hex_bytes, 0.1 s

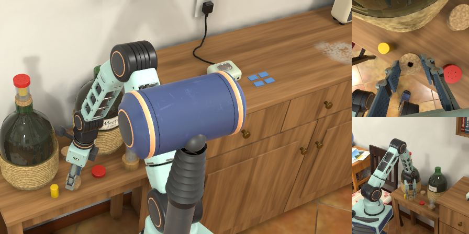R -176 1453 1226, -17 98 4, 23 0 97, 46. Base. Camera 1507, 7 68 73, 99 -11 0

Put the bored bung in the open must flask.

82387770A7EA80286FC0C800800800
